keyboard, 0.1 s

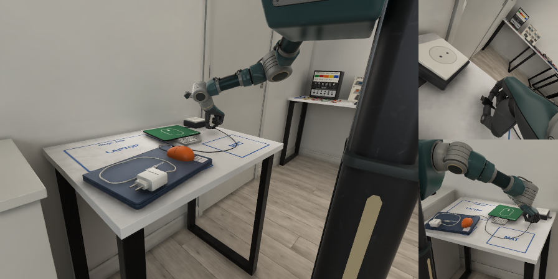R 30 262 1006, 4 100 4, 65 -6 76, 3, tips 19 35 106, 18 62 108, 6 45 63, -10 42 56, -22 41 51. Base. Camera 1027, 1 30 95, 100 -5 0

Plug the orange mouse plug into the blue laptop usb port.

> a2 r1 s7 i1 q2 x3
